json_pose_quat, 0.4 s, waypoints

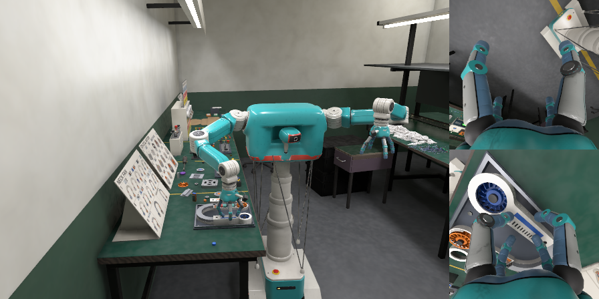R 536 -336 848, 0 0 -100, 2 -100 0, 46, tips 0 -31 123, 30 0 123, 0 29 123, -31 0 123. L 393 360 1072, 0 0 -100, 0 -100 0, 126, tips 0 73 123, 73 0 123, 0 -73 123, -73 0 123. Base. Camera 1727 -372 1516, -96 2 -30, 2 100 -2
{"right": {"position": [0.536, -0.336, 0.848], "rotation": [0.002, -1.000, -0.008, 0.002], "gripper": 0.046, "thumb": [0.000, -0.031, 0.123], "index": [0.030, 0.000, 0.123], "middle": [0.000, 0.029, 0.123], "ring": [-0.031, 0.000, 0.123]}, "left": {"position": [0.393, 0.360, 1.072], "rotation": [0.000, -1.000, 0.000, 0.001], "gripper": 0.126, "thumb": [0.000, 0.073, 0.123], "index": [0.073, 0.000, 0.123], "middle": [0.000, -0.073, 0.123], "ring": [-0.073, 0.000, 0.123]}, "base": [0.000, 0.000, 0.000]}

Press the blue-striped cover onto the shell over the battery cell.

{"right": {"position": [0.532, -0.337, 0.880], "rotation": [0.001, -1.000, -0.008, 0.003], "gripper": 0.072, "thumb": [0.000, -0.041, 0.123], "index": [0.038, 0.000, 0.123], "middle": [0.000, 0.042, 0.123], "ring": [-0.039, 0.000, 0.123]}, "left": {"position": [0.393, 0.360, 1.071]}, "base": [0.001, 0.000, 0.001]}
